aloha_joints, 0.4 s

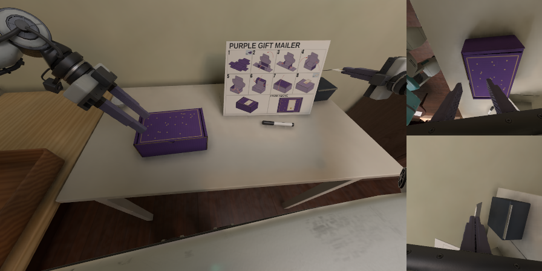R joints 27 56 24 53 -93 52 -146, 593 -723 954, 97 -3 -26, -26 1 -97, 0. L joints 98 46 -91 92 -56 78 -46, 465 113 936, -14 -52 -84, 99 -5 -14, 60. Torso joints 273. Base. Camera 144 -14 1235, 61 -12 -78, -19 -98 0
[1.704, 0.798, -1.584, 1.597, -0.979, 1.356, -0.810, 0.47, 0.469, 0.974, 0.418, 0.932, -1.626, 0.916, -2.546, 0.00, 0.273, 0.000, 0.000, 0.000]

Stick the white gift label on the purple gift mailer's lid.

[1.705, 0.800, -1.583, 1.601, -0.980, 1.356, -0.808, 0.47, 0.465, 0.974, 0.421, 0.936, -1.625, 0.917, -2.545, 0.00, 0.273, -0.021, 0.000, 0.000]
